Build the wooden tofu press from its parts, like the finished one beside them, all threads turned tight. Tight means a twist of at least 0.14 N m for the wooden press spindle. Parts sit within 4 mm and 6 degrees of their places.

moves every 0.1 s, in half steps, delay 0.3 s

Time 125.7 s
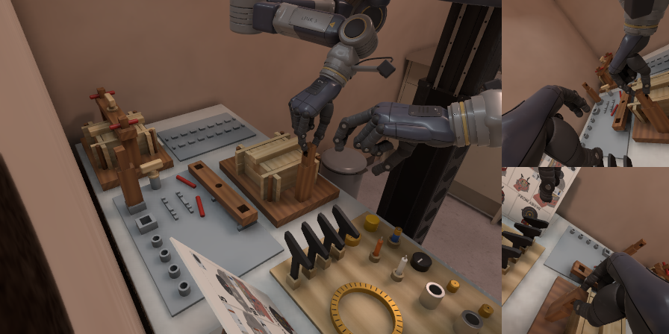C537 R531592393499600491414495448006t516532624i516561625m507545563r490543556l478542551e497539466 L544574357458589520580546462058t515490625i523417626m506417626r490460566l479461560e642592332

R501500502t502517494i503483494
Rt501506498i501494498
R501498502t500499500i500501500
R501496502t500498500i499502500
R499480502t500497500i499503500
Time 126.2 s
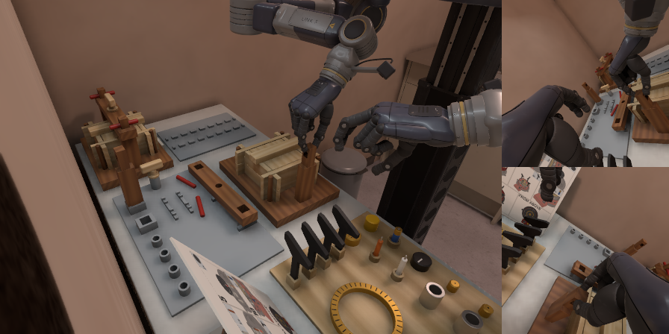C537 R531592393499600491415495448006t516532624i516561625m507545563r490543556l478542551e497540466 L544574357458589520580546462058t515490625i523417626m506417626r490460566l479461560e642592332

R493466502t500496500i500503500
R466466501502498501500t500491500i500509500m500499505r500498503l500498504
R438472499t499492500m500499504r500497504l500499503e496484555
R416480501502500501500m500500506r500498506l501498506e498490564
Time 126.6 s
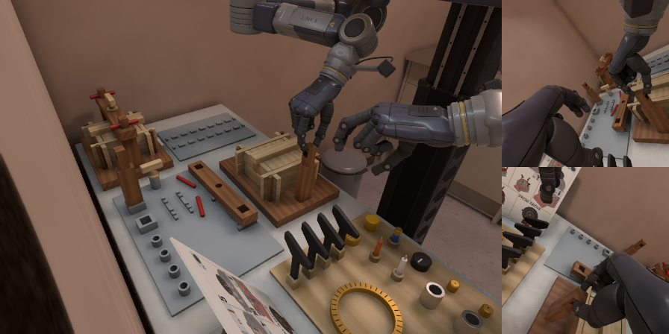C537 R531591393499600491415495448010t516529624i515564626m507545563r490543556l478542551e497539466 L544574357458589520580546462058t515490625i523417626m506417626r490460566l479461560e642592332

R404486499502500501500m500500506l501500503e501496561
R401492498m500500506l500500503
R401494498501498502500m500500504r500500502l500500502
R401498498r500500502e503510532
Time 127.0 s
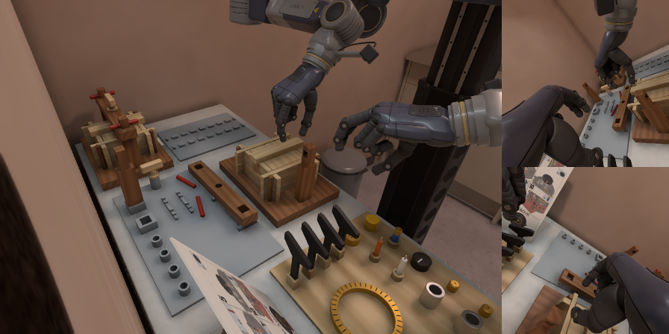C537 R518585393499600493415495448023t515521624i515572626m507544567r490540561l478540555e497536476 L544574357458589520580546462058t515490625i523417626m506417626r490460566l479461560e642592332

R401498498r500500502e503504524 Le498498499
R401500498502500501500r500500502l500500501e502504515
R401500498e501506504
R401500498
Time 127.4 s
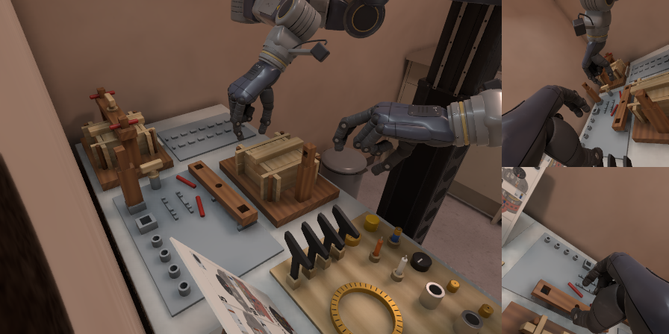C537 R496583392498600494416495447024t515520624i515573626m507544573r490540564l478540558e497537486 L544574357458589520580546462058t515490625i523417626m506417626r490460566l479461560e643592333

R402502499501498502500l501499501
R403502497
R401502496e497508476
R403504497e498504472
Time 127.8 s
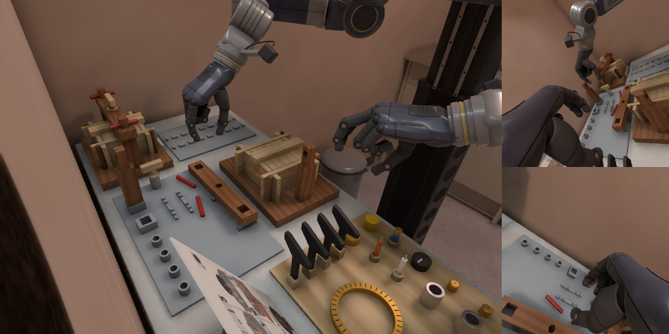C537 R471584391499600496416496446024t515520624i515573626m507544574r490540566l478540559e498539487 L544574357458589520580546462058t515490625i523417626m506417626r490460566l479461560e642592332

R402504499501500502500e495506459
R403506497e496512451
R409506497501498502500m500500501e497510445
R430508498501498502500e499506452
